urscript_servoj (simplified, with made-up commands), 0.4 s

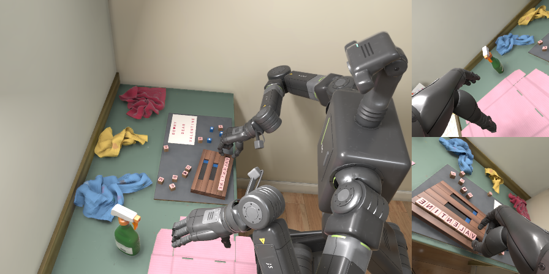R joints 59 47 -78 139 23 -93 81, 373 -131 67, 4 -1 -100, 100 5 4, 15, tips 15 26 124, 15 68 125, 6 44 74, -10 40 66, -22 40 59. L joints 35 68 6 132 73 -103 37, 376 350 276, 0 0 -100, -100 0 0, 96, tips 15 12 123, 21 -106 124, 4 -106 125, -13 -107 122, -28 -104 102. Torso joints 239. Base. Camera 337 762 1014, 10 -71 -70, -97 -22 8
right: servoj([1.0235, 0.8211, -1.3683, 2.4207, 0.3964, -1.6215, 1.4085])
right: rq_move(215)
right: set_thumb([0.015, 0.026, 0.124])
right: set_index([0.015, 0.068, 0.125])
right: set_middle([0.006, 0.044, 0.074])
right: set_ring([-0.010, 0.040, 0.066])
right: set_little([-0.022, 0.040, 0.059])
left: servoj([0.6172, 1.1897, 0.1045, 2.3009, 1.2704, -1.8037, 0.6527])
left: rq_move(0)
left: set_thumb([0.015, 0.012, 0.123])
left: set_index([0.021, -0.106, 0.124])
left: set_middle([0.004, -0.106, 0.125])
left: set_ring([-0.013, -0.107, 0.122])
left: set_little([-0.028, -0.104, 0.102])
set_torso([0.239])
set_base([0.000, 0.000, 0.0000])

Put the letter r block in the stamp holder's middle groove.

right: servoj([1.1585, 1.0694, -1.3827, 2.2471, 0.8032, -0.9787, 0.7118])
right: set_little([-0.021, 0.040, 0.059])
left: servoj([0.6120, 1.1884, 0.1059, 2.3008, 1.2675, -1.8021, 0.6514])
set_base([0.000, 0.000, -0.0001])
